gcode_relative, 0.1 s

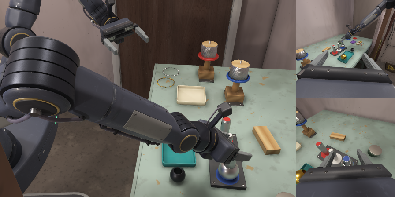R 700 -135 924, 74 36 -57, 43 -90 0, 74. L 424 225 1050, 51 -84 -18, -86 -49 -12, 110. Camera 461 -665 1464, 2 81 -58, 100 -3 -1

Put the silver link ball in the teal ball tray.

T1 G91 G1 X-0.7 Y-0.5 Z-18.8 A0.1 B1.0 C0.0 S73.8
